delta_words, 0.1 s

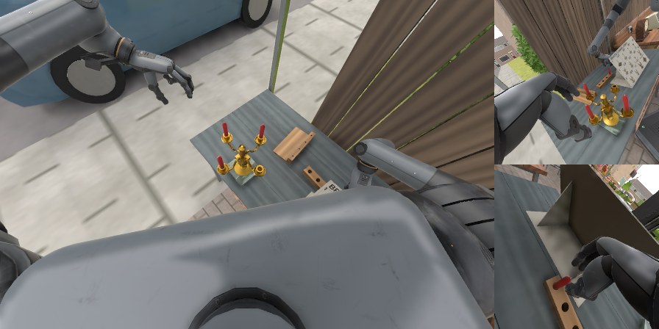R 435 690 174, 1 100 0, -32 0 -95, 36, tips 17 20 124, 26 73 125, 6 73 124, -13 40 67. L -223 387 410, 23 95 -21, -96 20 -19, 67, tips 17 -5 124, 27 -88 125, 6 -88 125, -13 -41 67. Base. Head -11 66. Camera 834, 0 91 41, 100 0 0

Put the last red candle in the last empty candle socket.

R down 5 away 1 tipaway 0 open 1t500500500i500500500m500500500r500500500 L right 0 open 1t500500500i500500500m500500500r500500500 B500500500
